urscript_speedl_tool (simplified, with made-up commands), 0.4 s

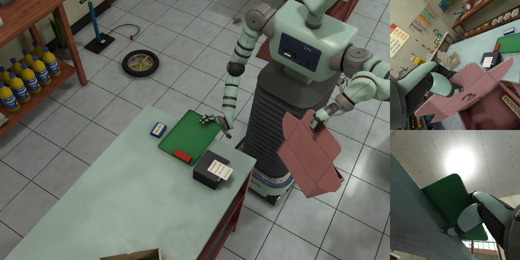R 56 1378 1036, -78 -8 -62, 1 -99 12, 49, tips 12 9 105, 18 69 105, 3 70 105. L 422 984 740, -9 100 -3, 90 9 43, 0, tips 14 -33 104, 19 -43 106, 4 -45 104. Base. Camera 2180, 1 80 59, 100 -2 0

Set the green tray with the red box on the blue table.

right: speedl(in_tool([-0.043, 0.017, -0.123, 0.00, 0.00, 0.00]), a=5)
right: rq_move(101)
right: set_thumb([0.000, 0.000, 0.000])
right: set_index([0.000, 0.000, 0.000])
right: set_middle([0.000, 0.000, 0.000])
left: speedl(in_tool([0.000, 0.001, 0.000, 0.00, 0.00, 0.00]), a=5)
left: rq_move(255)
left: set_thumb([0.000, 0.000, 0.000])
left: set_index([0.000, 0.000, 0.000])
left: set_middle([0.000, 0.000, 0.000])
set_base([0.000, 0.000, 0.000])
